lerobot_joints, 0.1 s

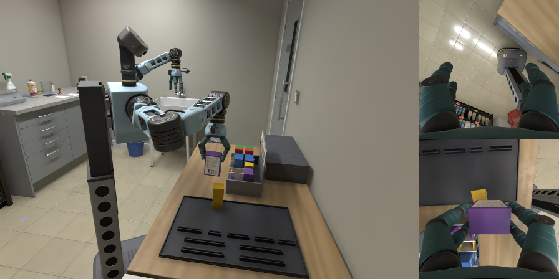R joints 80 93 -68 132 -84 111 74, 305 -378 1063, -13 -17 -98, -82 58 1, 57, tips 18 -36 131, 19 37 131, -19 37 131, -19 -36 131. L joints 146 72 -114 104 -66 115 -56, 382 359 1220, 0 0 -100, 0 -100 0, 112, tips 19 66 131, 19 -66 131, -19 -66 131, -19 66 131. Torso joints 731. Base. Camera -73 -1109 1431, 41 85 -34, 90 -42 4
{"right_j1.pos": 80.0, "right_j2.pos": 93.1, "right_j3.pos": -67.6, "right_j4.pos": 132.3, "right_j5.pos": -84.2, "right_j6.pos": 110.8, "right_j7.pos": 74.3, "right_grip.pos": 51, "right_thumb_x.pos": 18.4, "right_thumb_y.pos": -36.1, "right_thumb_z.pos": 130.9, "right_index_x.pos": 18.6, "right_index_y.pos": 37.3, "right_index_z.pos": 131.1, "right_middle_x.pos": -18.6, "right_middle_y.pos": 36.9, "right_middle_z.pos": 131.1, "right_ring_x.pos": -18.6, "right_ring_y.pos": -36.4, "right_ring_z.pos": 131.3, "left_j1.pos": 146.3, "left_j2.pos": 72.2, "left_j3.pos": -114.0, "left_j4.pos": 104.3, "left_j5.pos": -66.0, "left_j6.pos": 114.9, "left_j7.pos": -56.1, "left_grip.pos": 100, "left_thumb_x.pos": 18.6, "left_thumb_y.pos": 66.1, "left_thumb_z.pos": 131.0, "left_index_x.pos": 18.6, "left_index_y.pos": -66.1, "left_index_z.pos": 131.1, "left_middle_x.pos": -18.6, "left_middle_y.pos": -66.1, "left_middle_z.pos": 131.0, "left_ring_x.pos": -18.6, "left_ring_y.pos": 66.1, "left_ring_z.pos": 131.0, "t1.pos": 731.2, "forward.pos": 0.0, "left.pos": 0.0, "turn_left.pos": 0.0}

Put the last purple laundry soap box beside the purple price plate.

{"right_j1.pos": 78.5, "right_j2.pos": 84.5, "right_j3.pos": -67.2, "right_j4.pos": 128.6, "right_j5.pos": -92.2, "right_j6.pos": 108.3, "right_j7.pos": 45.4, "right_grip.pos": 38, "right_thumb_x.pos": 18.4, "right_thumb_y.pos": -28.4, "right_thumb_z.pos": 130.1, "right_index_x.pos": 18.6, "right_index_y.pos": 24.9, "right_index_z.pos": 130.0, "right_middle_x.pos": -18.6, "right_middle_y.pos": 23.5, "right_middle_z.pos": 129.3, "right_ring_x.pos": -18.6, "right_ring_y.pos": -23.0, "right_ring_z.pos": 129.5, "left_j1.pos": 146.4, "left_j2.pos": 72.3, "left_j3.pos": -114.0, "left_j4.pos": 104.4, "left_j5.pos": -66.0, "left_j6.pos": 114.9, "left_j7.pos": -56.1, "left_grip.pos": 100, "left_thumb_x.pos": 18.6, "left_thumb_y.pos": 66.1, "left_thumb_z.pos": 131.0, "left_index_x.pos": 18.6, "left_index_y.pos": -66.1, "left_index_z.pos": 131.1, "left_middle_x.pos": -18.6, "left_middle_y.pos": -66.1, "left_middle_z.pos": 131.0, "left_ring_x.pos": -18.6, "left_ring_y.pos": 66.1, "left_ring_z.pos": 131.0, "t1.pos": 731.3, "forward.pos": 0.1, "left.pos": 0.1, "turn_left.pos": 0.0}
